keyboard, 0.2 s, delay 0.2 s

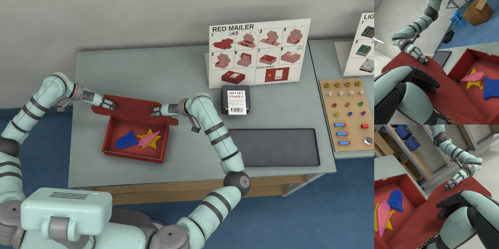R -79 1195 497, -23 96 17, -97 -24 6, 59, tips 11 7 104, 17 87 105, 4 69 105. L -312 1195 534, 27 96 10, -94 25 23, 52, tips 11 -6 104, 17 -73 106, 4 -69 105. Base. Camera 1395, 1 93 36, 100 -1 0

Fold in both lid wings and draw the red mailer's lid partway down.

R> a4 s3 k2 e4 j1 x17 thumb 0 -2 0 middle 1 -3 0 L> d3 s4 k2 q3 x18 thumb 0 4 0 index 0 2 0 middle 0 3 0
